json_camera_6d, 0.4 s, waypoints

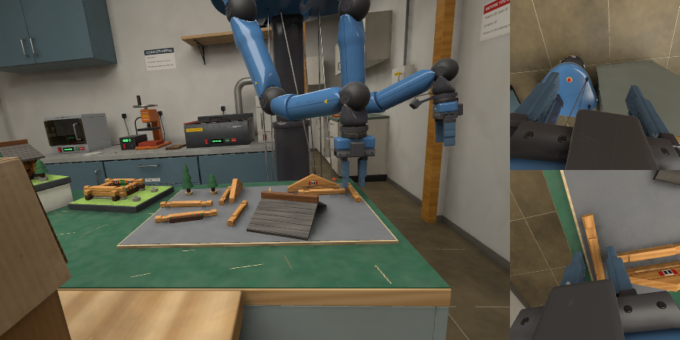R 267 33 736, 7 97 23, -99 5 12, 32. L 633 -99 903, 13 98 17, -37 21 -91, 94. Base. Camera 271, -7 -97 -23
{"right": {"position": [0.267, 0.033, 0.736], "rotation": [-0.104, 0.236, -0.966, -0.992, 0.047, 0.119], "gripper": 0.032}, "left": {"position": [0.633, -0.099, 0.903], "rotation": [0.921, -0.056, -0.385, -0.367, 0.206, -0.907], "gripper": 0.094}, "base": [0.000, 0.000, 0.000]}

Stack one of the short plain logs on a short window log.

{"right": {"position": [0.268, 0.057, 0.734], "rotation": [-0.104, 0.237, -0.966, -0.992, 0.047, 0.118], "gripper": 0.018}, "left": {"position": [0.633, -0.099, 0.903], "rotation": [0.921, -0.056, -0.385, -0.367, 0.206, -0.907], "gripper": 0.094}, "base": [0.000, 0.000, 0.000]}
